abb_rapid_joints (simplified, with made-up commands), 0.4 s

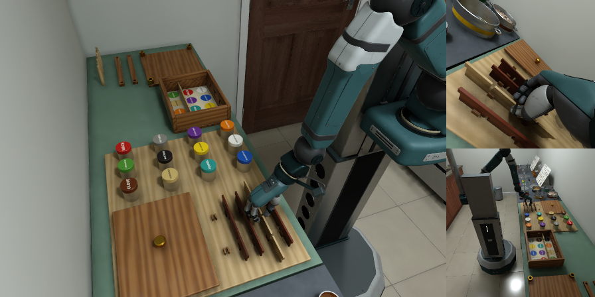R joints 90 41 129 -27 -1, 75 -461 55, -1 0 -100, 1 -100 0, 15, tips 15 32 124, 24 62 125, 7 62 125. Torso joints 750. Base. Camera 485 -715 767, -68 23 -70, 31 95 1
MoveAbsJ [90.0,40.6,129.3,-26.7,-0.7], v10, fine, tool0;
g_MoveTo 15.2;
Set_thumb [15.4,31.9,124.4];
Set_index [24.2,62.0,125.1];
Set_middle [6.8,62.1,125.0];
Set_torso [750.4];
Set_base [0.0,0.0,0.0];

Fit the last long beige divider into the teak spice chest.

MoveAbsJ [89.9,42.9,128.7,-28.5,-0.6], v40, fine, tool0;
g_MoveTo 13.2;
Set_thumb [15.3,34.4,124.4];
Set_index [24.2,60.0,125.1];
Set_middle [6.8,59.8,124.9];
